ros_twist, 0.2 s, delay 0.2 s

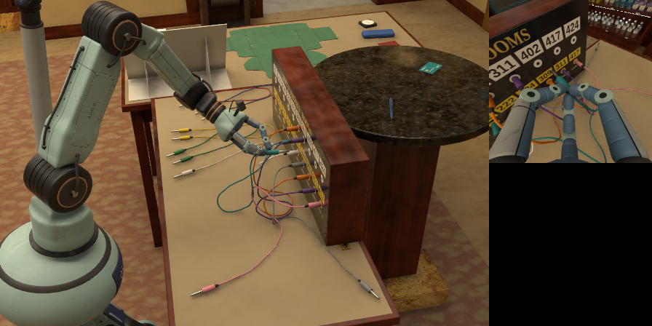R 487 120 206, 67 -54 -51, -74 -42 -52, 6, tips 0 -16 147, 8 1 145, -9 1 144. Base. Camera 250 -1138 1085, 12 80 -58, 98 -18 -4

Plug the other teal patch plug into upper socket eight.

twist: {linear: {x: 0.046, y: -0.013, z: -0.020}, angular: {x: 0.01, y: 0.00, z: 0.03}}
gripper: {position: 0.000}
thumb: {thumb_x: 0.000, thumb_y: 0.000, thumb_z: 0.000}
index: {index_x: 0.000, index_y: 0.000, index_z: 0.000}
middle: {middle_x: 0.000, middle_y: 0.000, middle_z: 0.000}
cmd_vel: {linear: {x: 0.000, y: 0.000}, angular: {z: 0.00}}
